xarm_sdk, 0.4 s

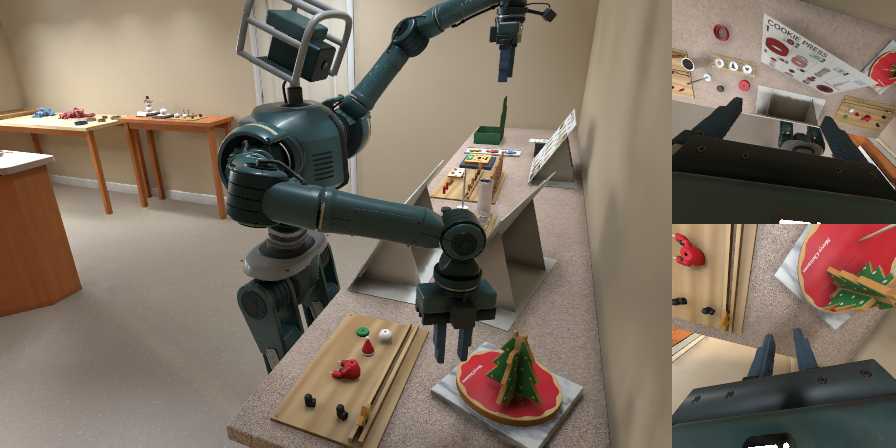R 515 -395 1041, -1 -1 -100, 86 51 -1, 27. L 490 260 1408, 0 0 -100, 0 -100 0, 110. Base. Camera 617 -1005 1522, -40 83 -39, 90 42 -4
right.set_servo_cartesian([514.6, -394.8, 1041.2, -179.6, 0.1, 120.7])
right.set_gripper_position(205)
left.set_servo_cartesian([489.6, 259.9, 1408.2, 179.9, 0.0, 0.1])
left.set_gripper_position(850)
base.move(0.0, 0.0, 0.0)

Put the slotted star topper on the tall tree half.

right.set_servo_cartesian([439.5, -457.2, 990.3, -179.3, 0.0, 93.6])
right.set_gripper_position(216)
left.set_servo_cartesian([489.6, 260.0, 1408.2, 180.0, 0.0, 0.1])
